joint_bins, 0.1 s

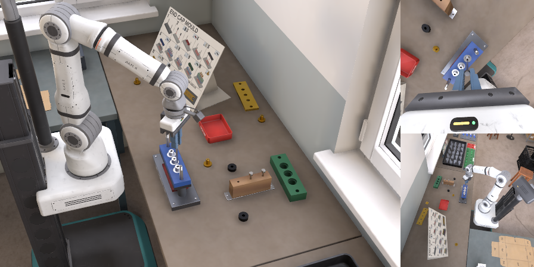R joints 34 -4 124 0 61 10, 345 -194 952, -1 1 -100, -70 -71 0, 12. Torso joints 353. Base. Camera 69 -1370 2015, 22 73 -65, 96 -29 0

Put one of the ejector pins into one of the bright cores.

130 130 129 130 126 125 1 128 128 128 128
